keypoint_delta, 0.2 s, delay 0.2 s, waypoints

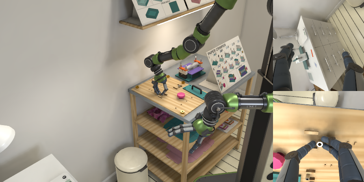R 113 969 1536, 0 100 0, -79 0 61, 15, tips 0 -16 146, 12 16 147, -12 17 147. L 153 798 856, -76 65 -1, 65 76 1, 126, tips 0 75 145, 12 -74 147, -12 -74 147. Base. Camera 996, -3 52 85, 100 6 0

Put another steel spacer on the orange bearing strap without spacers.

R500500500488500509512500491t500508498i500495500m500493498 L500499500501501500500502500i500500500m500500500 B501500500
